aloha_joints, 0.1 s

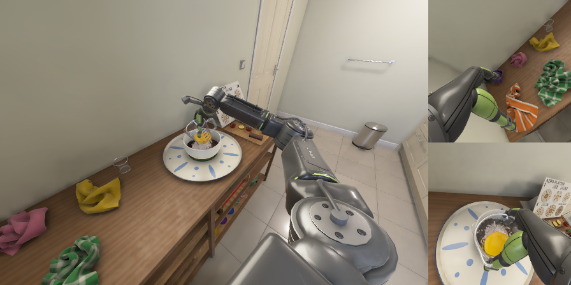R joints 75 60 -62 87 61 -72 55, 601 -379 240, 11 22 -97, 90 -44 0, 96, tips 15 -8 124, 20 117 118, 4 107 125, -13 104 122, -28 101 104. L joints 49 113 -5 108 114 -90 15, 292 438 469, 0 0 -100, -100 0 0, 96, tips 15 12 123, 21 -106 124, 4 -106 125, -13 -107 122, -28 -104 102. Torso joints 460. Base. Head -40 37. Camera 89 -56 613, 61 -51 -61, -64 -77 0
[0.851, 1.979, -0.089, 1.890, 1.991, -1.564, 0.258, 1.00, 0.015, 0.012, 0.123, 0.021, -0.106, 0.124, 0.004, -0.106, 0.125, -0.013, -0.107, 0.122, -0.028, -0.104, 0.102, 1.315, 1.045, -1.075, 1.514, 1.057, -1.252, 0.968, 1.00, 0.015, -0.008, 0.124, 0.020, 0.117, 0.118, 0.004, 0.107, 0.125, -0.013, 0.104, 0.122, -0.028, 0.101, 0.104, 0.460, 0.000, 0.000, 0.000, -0.697, 0.649]

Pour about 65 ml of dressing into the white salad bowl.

[0.856, 1.978, -0.094, 1.892, 1.990, -1.565, 0.258, 1.00, 0.015, 0.012, 0.123, 0.021, -0.106, 0.124, 0.004, -0.106, 0.125, -0.013, -0.107, 0.122, -0.028, -0.104, 0.102, 1.349, 1.024, -1.088, 1.379, 1.058, -1.262, 0.816, 0.94, 0.015, 0.032, 0.126, 0.019, 0.090, 0.126, 0.006, 0.083, 0.125, -0.012, 0.101, 0.123, -0.028, 0.101, 0.104, 0.461, 0.000, 0.000, 0.000, -0.697, 0.649]
